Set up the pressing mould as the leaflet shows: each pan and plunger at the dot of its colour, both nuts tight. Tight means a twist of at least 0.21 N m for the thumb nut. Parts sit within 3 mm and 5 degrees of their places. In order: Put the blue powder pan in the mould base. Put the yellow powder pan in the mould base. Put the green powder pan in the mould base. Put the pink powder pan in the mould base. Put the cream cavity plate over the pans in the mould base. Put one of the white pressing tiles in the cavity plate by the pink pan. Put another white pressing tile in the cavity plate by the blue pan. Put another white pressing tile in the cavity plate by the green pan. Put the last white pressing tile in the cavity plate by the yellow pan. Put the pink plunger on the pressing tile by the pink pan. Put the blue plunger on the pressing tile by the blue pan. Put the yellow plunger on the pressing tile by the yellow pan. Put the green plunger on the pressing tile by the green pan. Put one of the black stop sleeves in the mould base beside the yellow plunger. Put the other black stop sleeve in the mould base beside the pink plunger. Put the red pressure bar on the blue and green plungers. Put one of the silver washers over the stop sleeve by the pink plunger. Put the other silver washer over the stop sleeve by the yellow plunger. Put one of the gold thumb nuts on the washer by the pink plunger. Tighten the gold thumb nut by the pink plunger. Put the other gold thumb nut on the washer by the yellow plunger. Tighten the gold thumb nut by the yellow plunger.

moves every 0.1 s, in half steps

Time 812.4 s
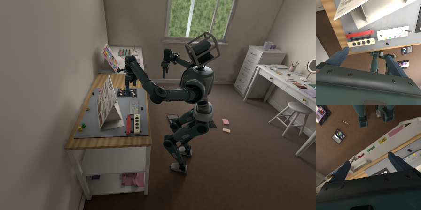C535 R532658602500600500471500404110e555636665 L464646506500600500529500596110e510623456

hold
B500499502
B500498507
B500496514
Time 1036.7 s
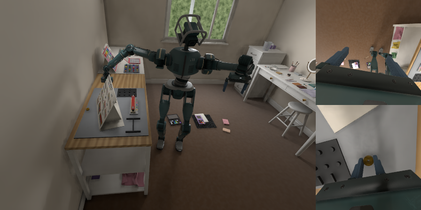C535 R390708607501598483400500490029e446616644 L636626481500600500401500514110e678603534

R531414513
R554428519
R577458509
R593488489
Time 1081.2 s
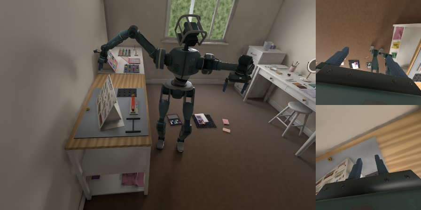C535 R375658613466594503508500600038e457567602 L636626481500600500401500514110e678603534

B510503500
B521505500
B532508499
B542511499
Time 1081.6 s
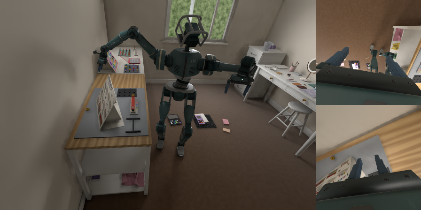C535 R376658605466594503508500600038e458567594 L637625473500600500401500514110e679603525

B550513500
B556515500
B559516499
B562517499
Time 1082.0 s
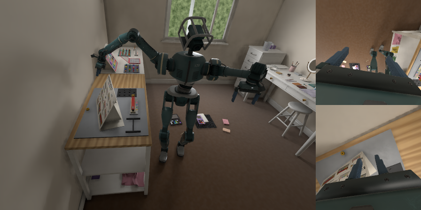C535 R379658580466594503509500600038e461567569 L640626447500600500401500514110e682603500

B562516499
B560515499
B555514499
B549513499
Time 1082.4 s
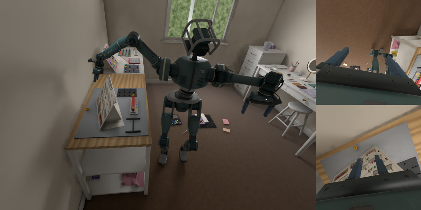C535 R382658553466594503509500600038e464567542 L642626419500600501401500514110e684603473

B540511500
B532509500
B522506500
B511503500
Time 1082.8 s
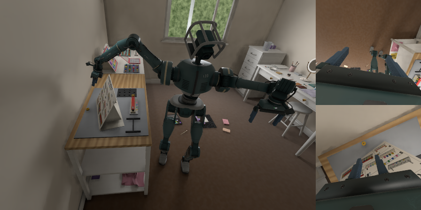C535 R384658538466594503509500600038e466567527 L644626404500600501401499514110e686603457

B502500500
B500497500
B501494500
B502492500
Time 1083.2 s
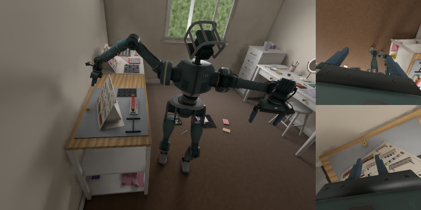C535 R383658538466594503509500600038e465567526 L643626404500600500401499514110e685603457

B503492500
B503493500
B502495500
hold
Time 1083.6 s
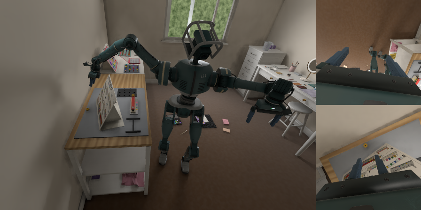C535 R380658537466594503509500600038e462567526 L640626403500600500401500514110e682603456

hold
B500500500
B500498500
B501497500
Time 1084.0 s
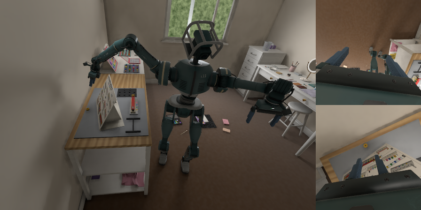C535 R380658537466594503509500600038e461567526 L639626403500600500401499514110e681603456

B501496500
B501496499
B501496500
B501495500
